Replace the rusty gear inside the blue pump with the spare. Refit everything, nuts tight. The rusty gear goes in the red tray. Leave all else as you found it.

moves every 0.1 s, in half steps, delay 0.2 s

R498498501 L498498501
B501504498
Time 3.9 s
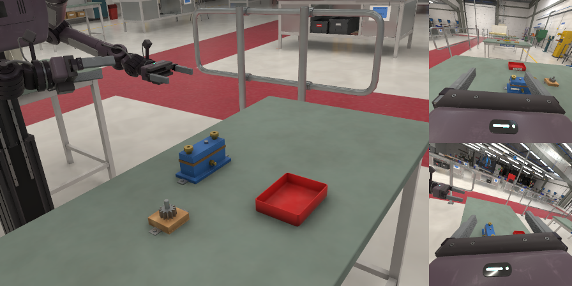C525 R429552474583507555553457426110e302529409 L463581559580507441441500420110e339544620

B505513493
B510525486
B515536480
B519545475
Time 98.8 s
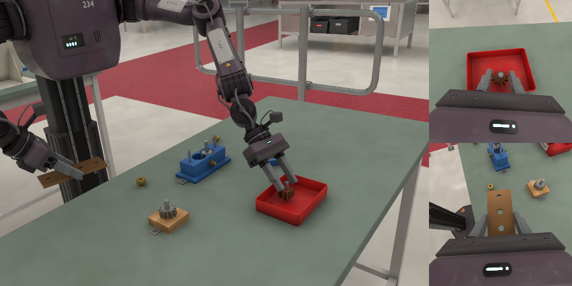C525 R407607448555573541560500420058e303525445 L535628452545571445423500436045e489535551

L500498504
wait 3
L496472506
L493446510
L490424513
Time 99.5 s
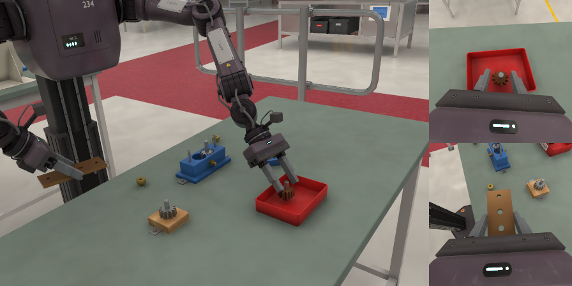C525 R407607448554573541560500420058e303525445 L535626452545571445423500436045e490534552

L484420514500500500515
L468422506500502500500e508452514
L447434499500506500500e503456507
L424456492500510500500e499468498
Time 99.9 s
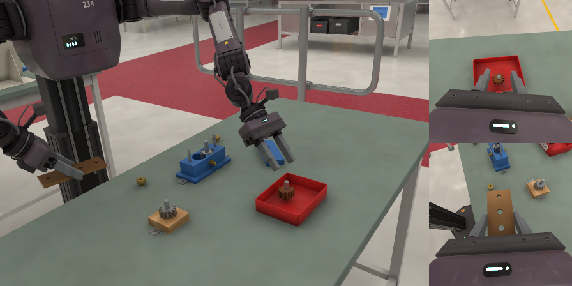C525 R407607448555573541560500420058e303524445 L531610453544571445422500437045e493522558

L408478484500510500500
L399488479500512500500
L397494480500512500500
L400494481500512500500
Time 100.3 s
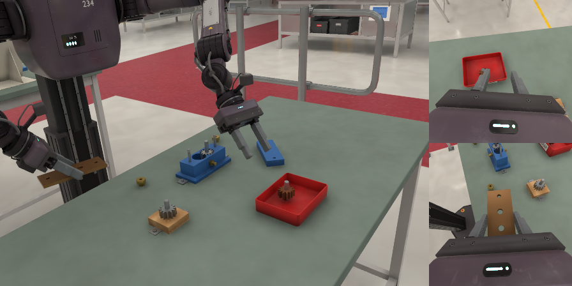C525 R407607448555573541560500420058e303524445 L509603449539571441417500444060e492517558

L400496481500512500500
L397496480500512500500
L398502482500512500500e478502460
L400510481500512500500e474508457
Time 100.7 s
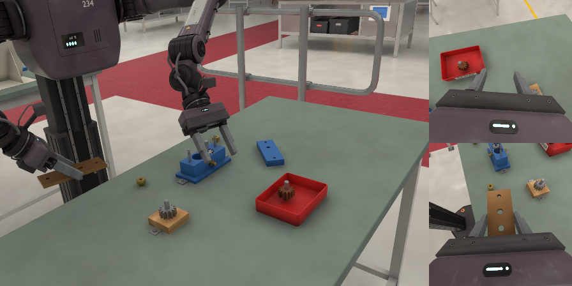C525 R407607448554573541560500420058e303524445 L489603445535571439413500451060e490517552

L403522484500512500500e473516455
L411536487500512500500
L425542489500512500500
L447538495500508500500
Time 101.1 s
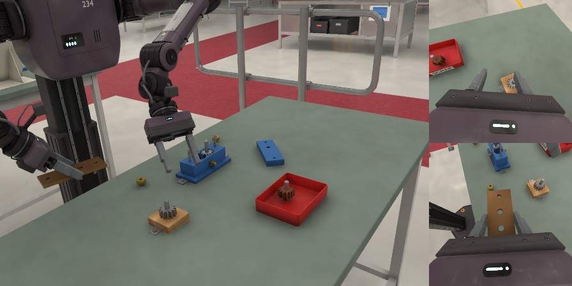C525 R407607448555573541560500420058e303524445 L466609441528571436408501460060e484520543

L468524497498504501500
L486512502
L495502504
hold
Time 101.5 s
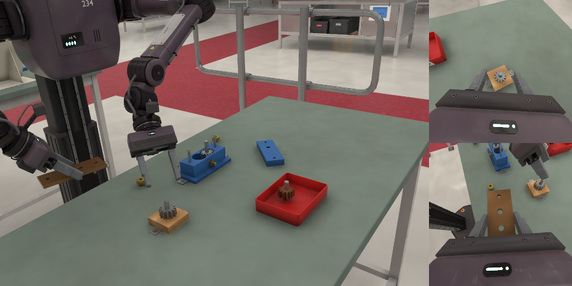C525 R407607448555573541560500420058e303524445 L460614440526571435407500463060e481524539

hold
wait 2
L501498502
L503496501
hold
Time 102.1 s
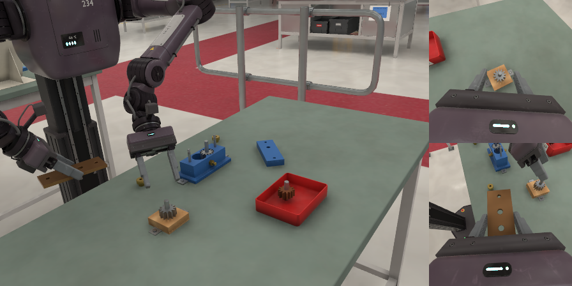C525 R407607448555573541560500420058e303524445 L460614440526571434407500463060e481524539

hold
L500498504
hold
L501508497500500500474
L506526484
L507540482
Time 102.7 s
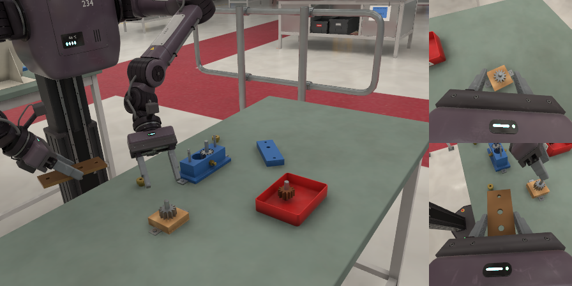C525 R407607448555573541560500420058e303524445 L460614439526571434407500463060e481524539

L505540487
L504534494
L500530500
L499520503
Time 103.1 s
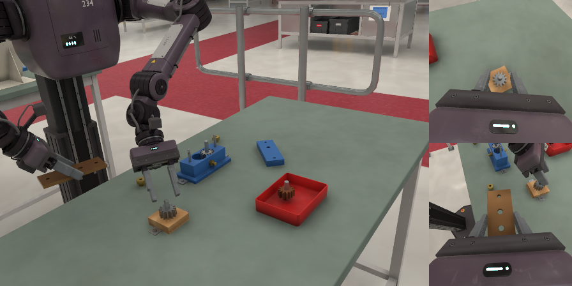C525 R407607447555573541560500420058e303524445 L462623435526571435407500463034e478530535

L500508504
hold
hold
L500498504500500500466
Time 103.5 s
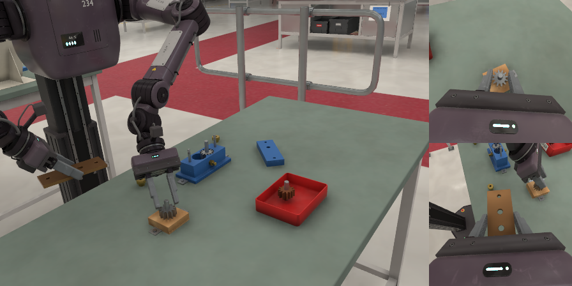C525 R407607448555573541560500420058e303524445 L461626435526571435407500463034e477532535

hold
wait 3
L501498502
hold
hold
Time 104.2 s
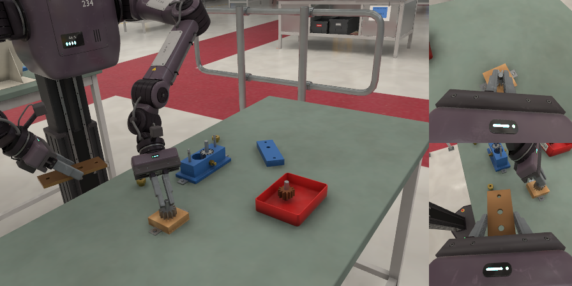C525 R407607448555573541560500420058e303524445 L462626435526571435407500463011e477532535

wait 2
L499478503
L500456504
L502434504498494501500e508466503
L501420508500486500500
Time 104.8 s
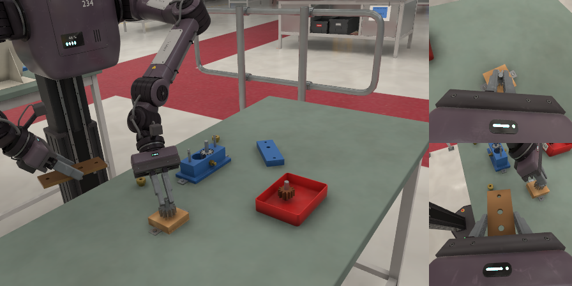C525 R407607447554573541560500420058e303524445 L462622435526571435407500463011e478530536

L506410519499478498500
L515412535499474498500
L527438565500474500500
L536468591500476500500e530486539
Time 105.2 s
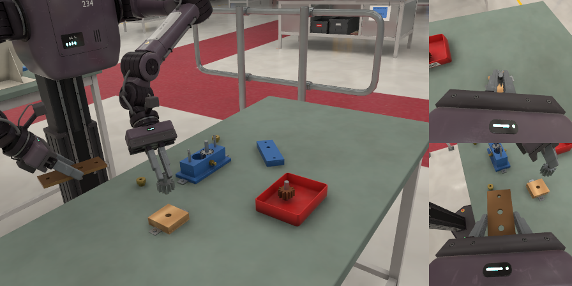C525 R407607448555573541560500420058e303524445 L463604439536571439413500450011e480522538

L542488604500476500500e531490545
L542496604500476500500
L540498605500478500500
L538500606500478500500
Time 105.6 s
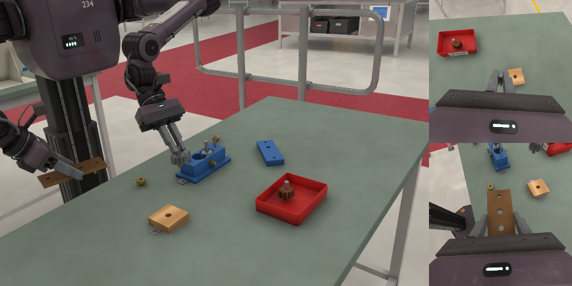C525 R407606448555573541560500420058e303524445 L472600459546571446424500435011e488520548

L538500606500478500500
L534504605500478500500e522500545
L513516604500484500500e513488529
L494530595499492498500e505486515
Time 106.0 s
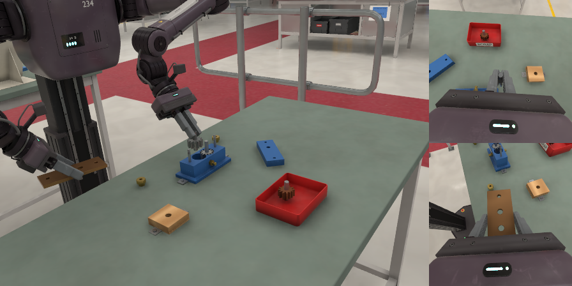C525 R407607448555573541560500420058e303524445 L480601481553571454435499424011e494520560

L487542569
L488548542502498499500
L494546520e502540504
L499538507
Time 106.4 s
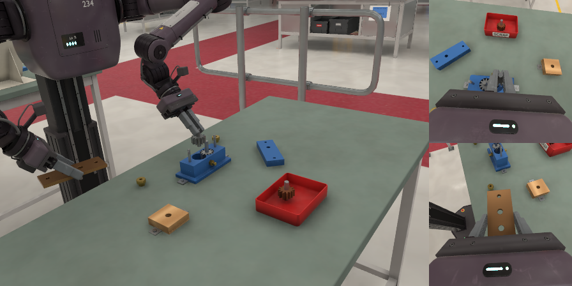C525 R407607448555573541560500420058e303524445 L479609496556570456438500422011e494521562

L500520504
L498504505
hold
hold
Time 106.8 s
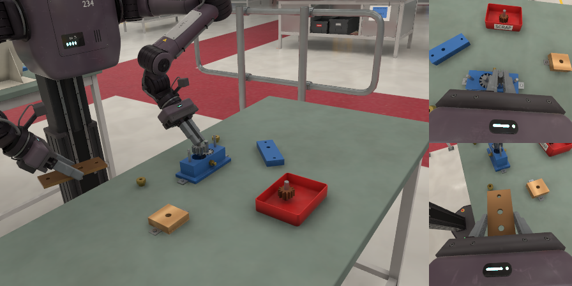C525 R407607448554573541560500420058e303524445 L479615497556571456438500422011e495525562

hold
hold
L499500503
L500504504
L500508504
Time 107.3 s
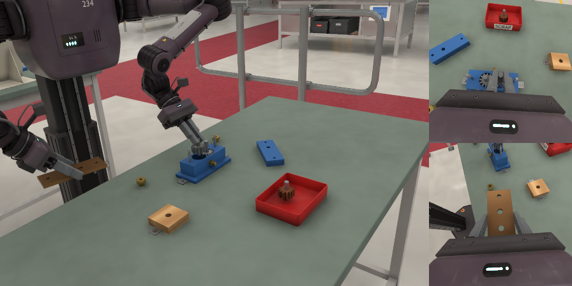C525 R407607448555573541560500420058e303524445 L479615497556571456438500422011e495525562

L499510503
L497510503
L498508505
L499508503
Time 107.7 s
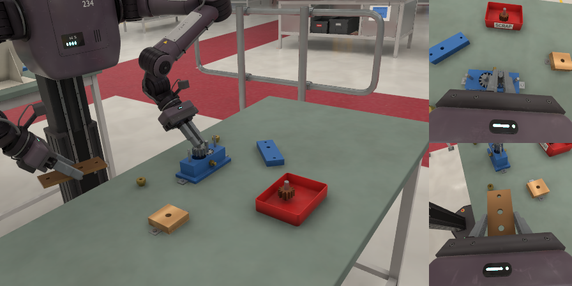C525 R407607448554573541560500420058e303524445 L479617496556571456438500422011e495527562

L499508503
L499508503
L499510503
L502512504
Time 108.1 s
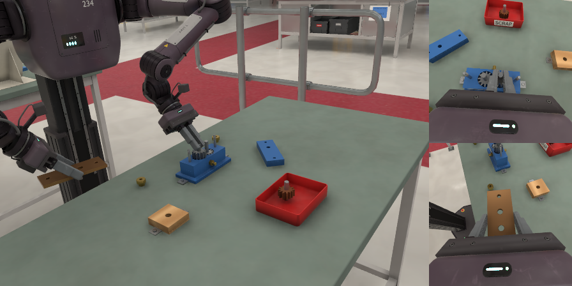C525 R407607448555573541560500420058e303524445 L479619497556571456438500422011e494527562

L502510504
L501508502
L502512504
L501512502
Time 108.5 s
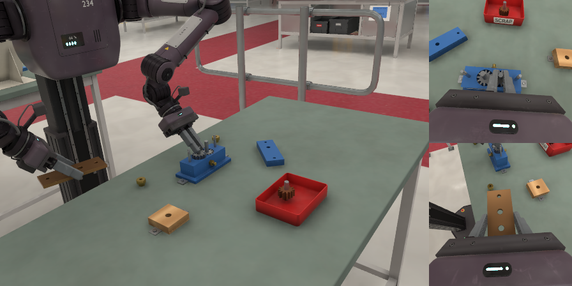C525 R407607448555573541560500420058e303524445 L478621497555571456438500422011e494528562

L501508502
hold
hold
hold
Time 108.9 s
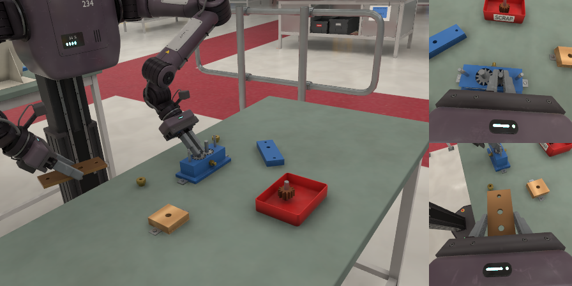C525 R407607448555573541560500420058e303524445 L478624497556571456438500422011e494529561

L499498503
hold
hold
hold
hold
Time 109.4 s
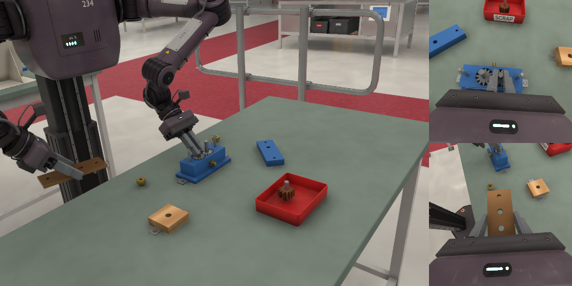C525 R407607448554573541560500420058e303524445 L478624497556571456438500422011e494529561

hold
hold
hold
hold
L499498503500500500514
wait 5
